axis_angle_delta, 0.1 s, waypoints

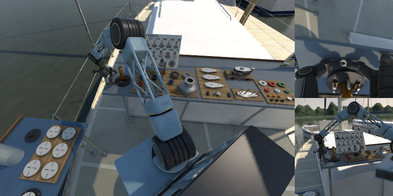R 833 -7 1, -6 -16 -99, 83 -55 4, 16, tips 0 -22 158, 30 114 166, 0 17 160, -30 114 166. Base. Camera 2 162 770, 50 -34 -79, -56 -83 0

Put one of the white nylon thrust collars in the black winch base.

position: 0.0 0.0 0.2; rotation: 0.16 0.94 0.31 0.4; gripper: 0.1; thumb: 0.0 0.3 -0.1; index: 0.0 -0.1 0.1; middle: 0.0 -0.4 -0.2; ring: 0.0 -0.6 0.4
base: 0.0 0.0 0.0
